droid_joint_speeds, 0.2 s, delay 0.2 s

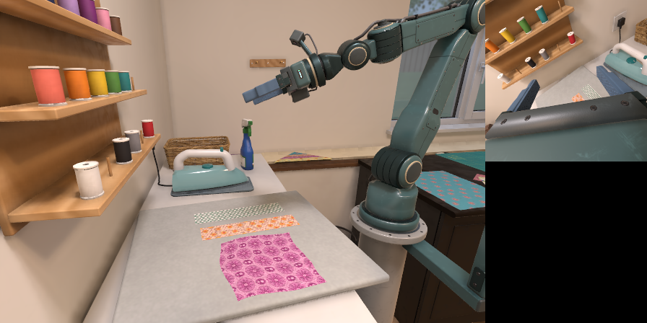R joints -17 -28 139 29 4 -161, 345 -37 352, 89 -24 -38, -31 -94 -13, 110. Camera 444 555 400, -11 -94 -31, -99 12 -2

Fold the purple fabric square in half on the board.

[-0.86, 0.21, 0.18, 0.59, 0.55, 1.06, 0.20]
